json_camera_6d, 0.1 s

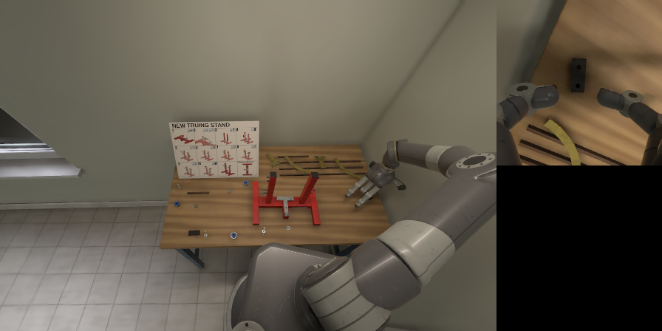R 597 120 1037, 6 63 77, -88 39 -26, 41, tips 0 -35 158, 30 123 158, 0 30 160, -30 124 157. Base. Camera 980, 0 -55 -83
{"arm": {"position": [0.597, 0.120, 1.037], "rotation": [0.468, 0.666, -0.580, -0.882, 0.394, -0.260], "gripper": 0.041, "thumb": [0.000, -0.035, 0.158], "index": [0.030, 0.123, 0.158], "middle": [0.000, 0.030, 0.160], "ring": [-0.030, 0.124, 0.157]}, "base": [0.000, 0.000, 0.000]}

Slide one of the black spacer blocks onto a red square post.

{"arm": {"position": [0.597, 0.120, 1.037], "rotation": [0.465, 0.666, -0.584, -0.883, 0.394, -0.253], "gripper": 0.042, "thumb": [0.000, -0.034, 0.157], "index": [0.030, 0.126, 0.157], "middle": [0.000, 0.032, 0.160], "ring": [-0.030, 0.125, 0.157]}, "base": [0.000, 0.000, 0.000]}
